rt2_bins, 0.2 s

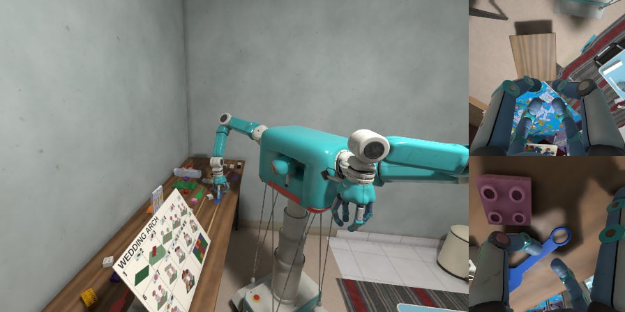R 213 -440 6, -10 14 -99, -77 61 17, 19, tips 0 -17 111, 92 0 112, 0 16 111, -95 0 110. L 285 413 360, 0 0 -100, -62 -78 0, 23, tips 0 18 123, 18 0 123, 0 -18 123, -18 0 123. Base. Camera 805 667 710, -49 -80 -33, -86 51 3

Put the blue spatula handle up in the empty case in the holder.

0 130 126 132 128 128 128 208 128 128 128 127 128 129 128 128 128 127 128 126 128 128 128 128 128 128 208 128 128 128 128 128 128 128 128 128 128 128 128 128 128 128
